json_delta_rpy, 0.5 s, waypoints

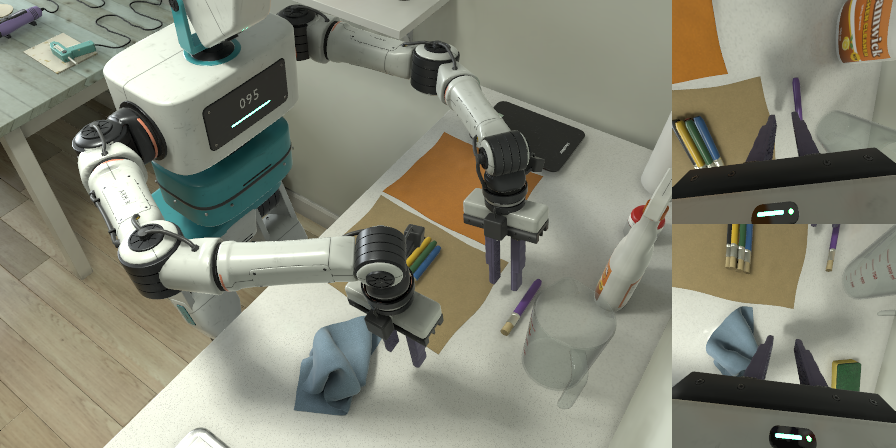R 612 -155 1002, 8 18 -98, 100 2 9, 39. L 655 95 961, 23 -5 -97, 97 5 23, 29. Base. Camera 864 -595 1837, -44 51 -74, 77 64 -3

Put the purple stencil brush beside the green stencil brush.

{"right": {"position": {"x": -0.1, "y": 0.0, "z": 0.0}}, "left": {"position": {"x": 38.2, "y": 5.1, "z": -22.7}, "rotation": {"roll": -0.3, "pitch": -1.9, "yaw": 0.0}}, "base": {"forward": 0.2, "left": 0.0, "turn_left": 0.0}}
